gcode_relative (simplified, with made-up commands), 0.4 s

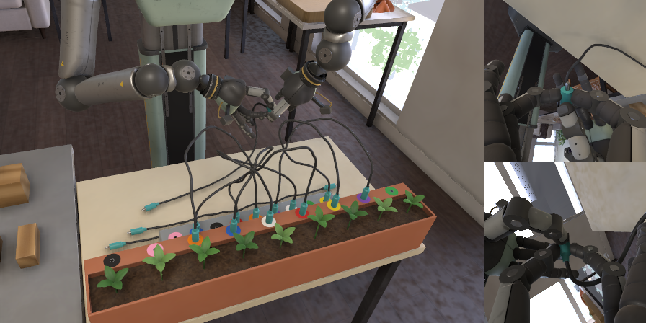R 410 130 178, 25 88 -40, -35 -30 -88, 7, tips 0 -13 145, 23 88 140, 0 11 146, -23 88 140. L 416 142 166, -38 -32 -86, 65 -76 0, 8, tips 0 15 129, 23 -78 145, 0 -11 131, -23 -77 146. Base. Camera 1162 -278 711, -70 32 -64, 36 93 7

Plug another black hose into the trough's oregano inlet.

T1 G91 G1 X0.0 Y0.0 Z0.0 A0.0 B0.0 C0.0 S0.0
T1 M100 (middle) 0.0 -0.5 -1.5
T1 M100 (ring) 0.0 -2.5 1.6
T2 G91 G1 X0.0 Y0.0 Z0.0 A0.0 B0.0 C0.0 S11.1
T2 M100 (thumb) 0.0 5.3 0.7
T2 M100 (middle) 0.0 -7.1 1.6
